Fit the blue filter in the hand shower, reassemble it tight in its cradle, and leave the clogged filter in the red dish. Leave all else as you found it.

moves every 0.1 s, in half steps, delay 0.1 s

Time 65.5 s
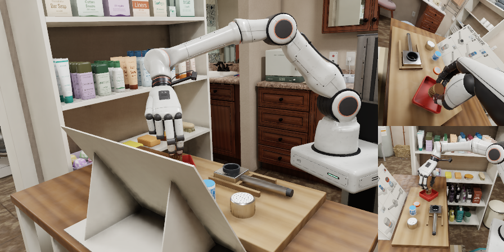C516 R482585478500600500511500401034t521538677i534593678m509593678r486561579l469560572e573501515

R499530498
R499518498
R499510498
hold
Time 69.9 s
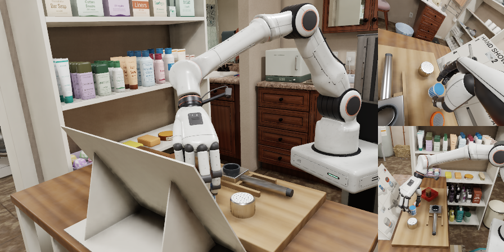C516 R504591429500600500511500401051t521531676i534602678m509603678r486557594l470555584e584496498

Rt500505500
Rt500505500i500495500m500495500
Rt500504500i500496500m500496500
Rt500504500i500496500m500496500
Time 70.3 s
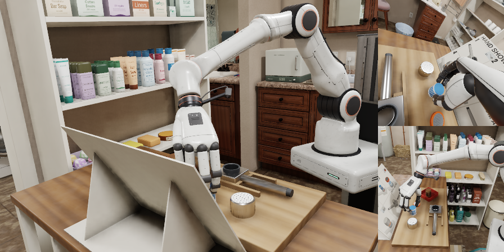C516 R504591429500600500511500401038t522536677i534595678m509596678r486557594l470555584e584496498

Rt500504500i500495500m500495500
Rt500499500i500501500m500495500
Rt500504499i499499499m500499499
Rt500509498i499497499m500498499r500501497l500501497
Rt501512497i499496499m500498498r500500496l501501496
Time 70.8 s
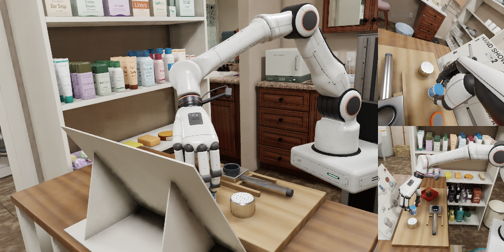C516 R504591429500600500511500401036t522536677i534594678m509593678r486557593l470555584e584496498

Rt500508499r500500496
Rt501508498r500500496l501501496
Ri500495499m500496499r500500496
Rr500500496l501501497
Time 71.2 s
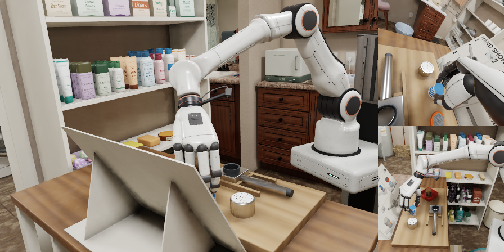C516 R504591429500600500511500401035t522538676i534594678m509594677r486557587l470557579e584496498

R497502497r500501496l500501497
R497494497t501509498r500501496l500501497
R497480497r499501496l500501497
R500454497i499495499r499501497l500501497
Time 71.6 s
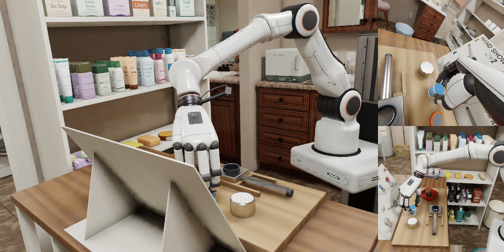C516 R504590429500600500511500401035t522538676i534594678m509594678r486558583l470558575e584496499

R505436506m500495498r499501497
R522448534500500500500t501510498r500502498l500501498
R538472562t501511498i499494499
R549490577r500502499
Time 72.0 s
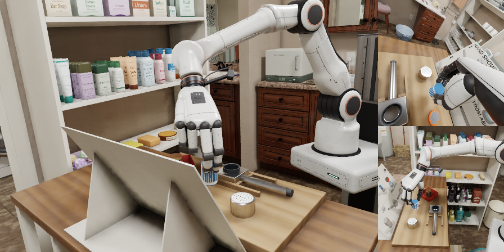C516 R508578435499600500511500401034t522538676i534594678m509594677r486559580l469560572e589492502

R550500579502502499500r499502499
R547506576
R546506571
R537504558
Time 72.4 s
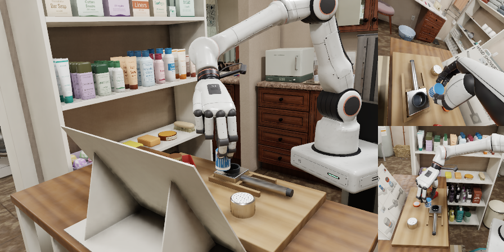C516 R519577452498600499510499401034t522538676i534593678m509594677r485561579l469560572e603484511

R527504540503500497500
R514506519
R504506505
hold
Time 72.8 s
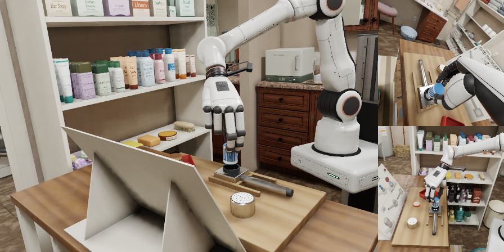C516 R524577460499600499510499400034t522538676i534593678m509594677r485561579l469560572e610482515

hold
R497512497
R497520497502500499500
R497520497
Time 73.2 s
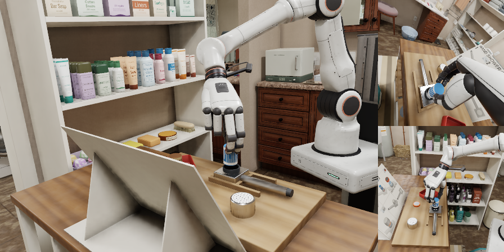C516 R524579460500600500510500401034t522538676i534593678m509594677r485561579l469560572e609482514

R499516496
R499514496
R499516498
R499520498
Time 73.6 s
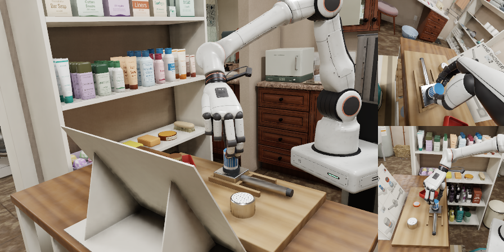C516 R524582460500600501510501401034t522538676i534593678m509594678r485561579l469560572e608482514

R497524497
R497524497
R497524497
R500524497
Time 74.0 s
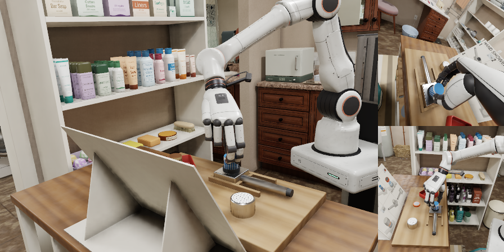C516 R524586460500600501510500401034t522538676i534593678m509594678r485561579l469560572e606483514

R500522497
R497518497
R497514497
R497510497
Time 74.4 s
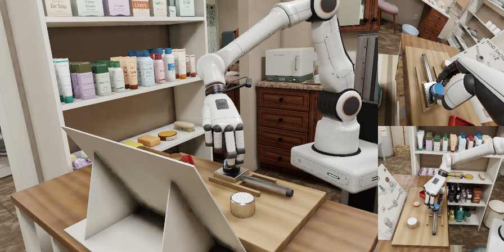C516 R524590460500600500510500401034t522538676i534593678m509593677r485561579l469560572e605483513

hold
hold
R500508497500500500500t501508499i499496499m500497500
R500506497t500503500i500499500m500499500
Rt500499500i500501500m500501500
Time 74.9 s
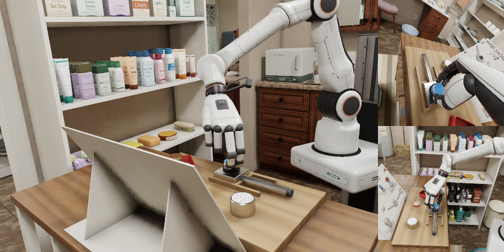C516 R524590460500600500510500400035t522538677i534593678m509593678r485561579l469560572e605483513

Rt500499500i500502500
Rt500498500i500502500m500502500
Rt500498500i500503500m500503500
Rt500495500i500507500m500506500r500499502l500499502
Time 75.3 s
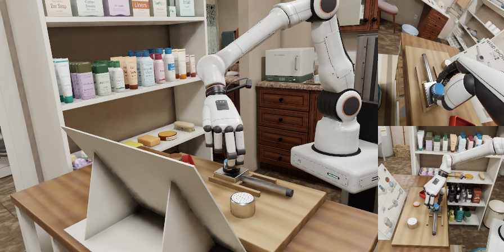C516 R524590460500600500510500400039t521536677i534595678m509595677r485561579l469560572e605483513

Rt500493500i500509500m500508500
Rr500497509l501497507
Ri500503500r500498506l502496506
Rr501496506l501498507
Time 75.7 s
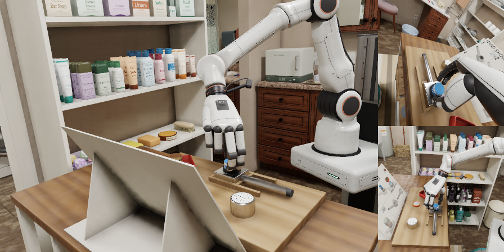C516 R524590460500600500510500400054t521529677i534604678m509603678r486558586l469556578e605483513

R497500497t500499500i500501500m500502501r500498505l500500504
R497486497t500496500i500504500m500505501l500501504
R493472495500502500500m500505500r500500503
R470466487500510500500r500501502l501500502
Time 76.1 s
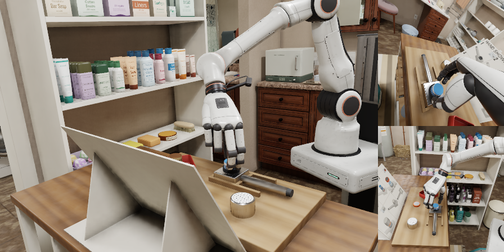C516 R524588460500600500510500400059t521527677i534607678m509607678r486556591l469556583e605483513

R444470475500518500500r500501502l501499501
R423484466500520500500r500501502
R413498464500520500500l500499501
R410504464500520500500
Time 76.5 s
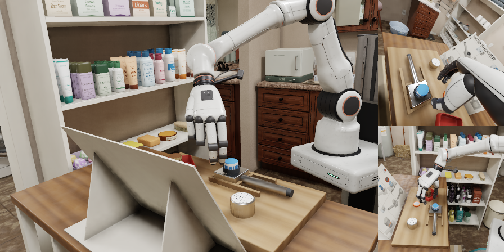C516 R511582455500600500497500400063t521525677i534608678m509609678r486557593l470556584e601485512

R413506464498522501500
R423518466500522503500
R435532471498520504500
R460542482498520504500
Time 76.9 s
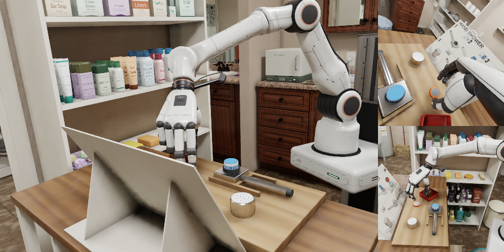C516 R493584448502600501481501402063t521525677i534608678m509609678r486557594l469555585e588491507

R485544495498520504500
R497528497498512504500
R500512497500504503500
hold
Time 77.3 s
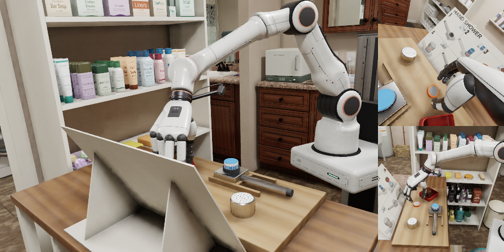C516 R490591447501600500470500405063t521525677i534608678m509609678r486557594l469555585e586493506

hold
R498526491t500502500i500498500m500497500
R497548487t500504500m500499500r500500499l501500499
R499554490t500502500m500498500r499500500l501500500
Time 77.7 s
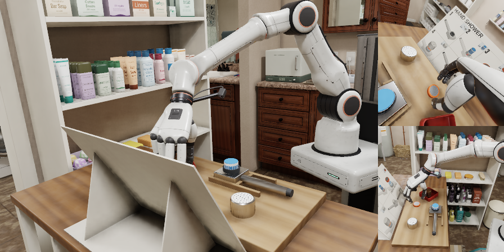C516 R490594446500600500470500405061t521525677i534608678m509607678r486557594l469555585e586493506

R499542496r499500500
R500528497
R500518497
R497510497r501500500
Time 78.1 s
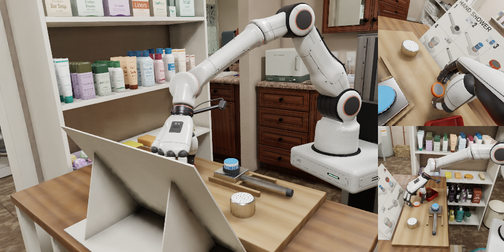C516 R490601446500600500470500405059t521527677i534606678m509607678r485557594l470555585e583495504

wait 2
Rt500503500i500497500m500498500
Rt500505500i500494500m500495500
hold
Rt500506500i500494500m500495500
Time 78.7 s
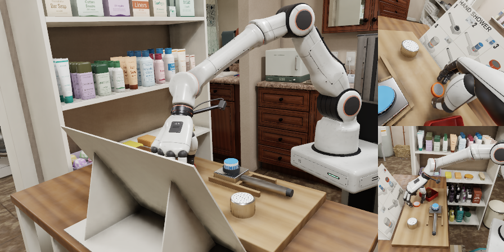C516 R489601446500600500470500405057t522527677i534605678m509604678r486557594l470555585e583495504

Rt500506500i500494500m500495500
Ri500494500
R500512497t499507499i499494499m500495500
Rt499507499i499494499m500495500
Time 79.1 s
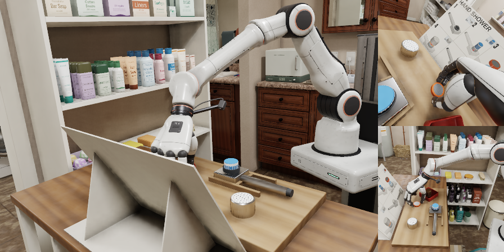C516 R489601446500600500470500405048t522529677i534597678m509598678r486557594l470555585e583495504

Rt500503499i500499500
Rt500503499m500500499
Rt500507499i500499500m500499499r500501498l500500498
Rt500510499i500498500r500500496l501500496
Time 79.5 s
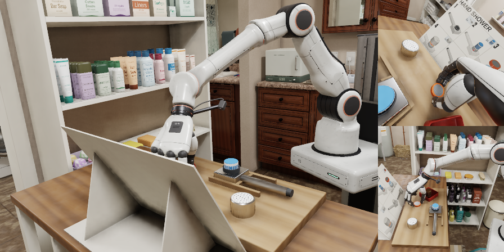C516 R489601446500600500470500405045t521529677i534595678m509595677r486557594l470555585e583495504

Rm500498500r500500496
Rr499500496l501501496
Rr499500496l501501496
hold
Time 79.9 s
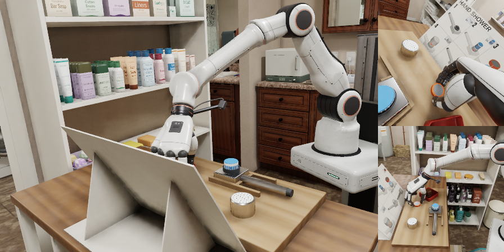C516 R489601446500600500470500405043t521531677i534595678m509595678r486557589l470556580e583495504

Ri499497499r500501496l500501497
R499510496
R499506496r500501497l500501497
R499500496r500501497l500501498
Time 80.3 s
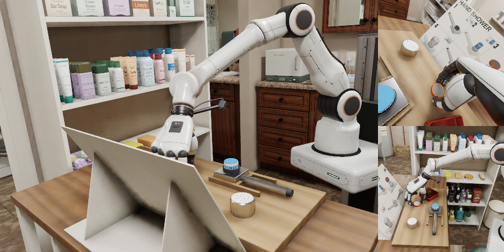C516 R490601446500600500470500405043t521530677i534595678m509595678r486558585l470557576e583495504

R499496496
R500490497
R499476498500494500500t501507499m500497499r499502499l500501499
R499462498500486500500
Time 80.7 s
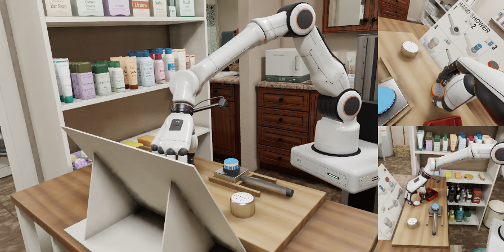C516 R490599446500600500471500404043t521531677i534595678m509596678r486558582l469558575e583495505

R499440498500482500500
R508428501502482499500
R537442512502484499500
R568470526500484497500
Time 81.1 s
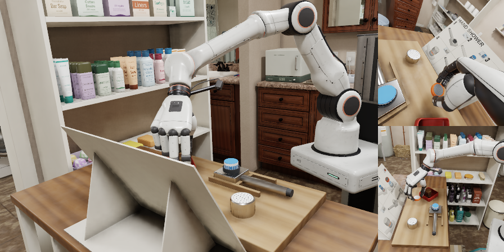C516 R492585446499600500484500401043t521531677i534595678m509596678r485560581l469559574e585493506

R586490534500482497500
R588500534502482499500
R589504532502482496500
R583506528502482496500
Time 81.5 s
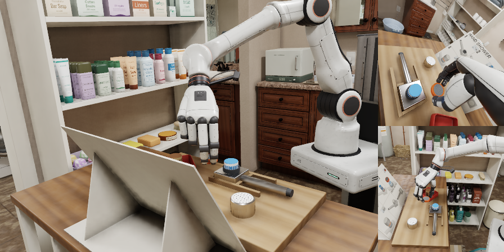C516 R510582454498600499497499400043t521531677i534595678m509596678r485560581l469559574e598486511

R565506523502482496500
R550506518502484496500
R526504509502490496500
hold
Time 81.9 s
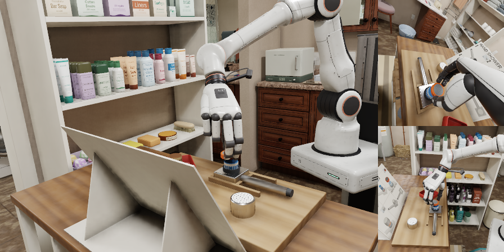C516 R524582459499600499509499400043t521531677i534595678m509595678r485560581l469559574e608482514

hold
hold
R499516498502500499500
R499526498
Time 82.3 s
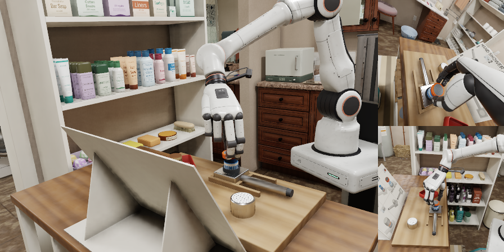C516 R524582459500600499510500400043t521531677i534595678m509596678r485560581l469559574e608482514

R497524497
R499518496
R500516497
R499516498
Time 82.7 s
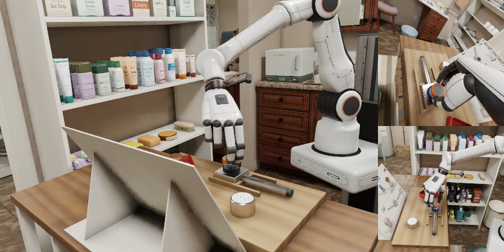C516 R524586459500600500510500400043t521531677i534595678m509596678r485560581l469559574e606483513

R497514497
R499514496
hold
hold
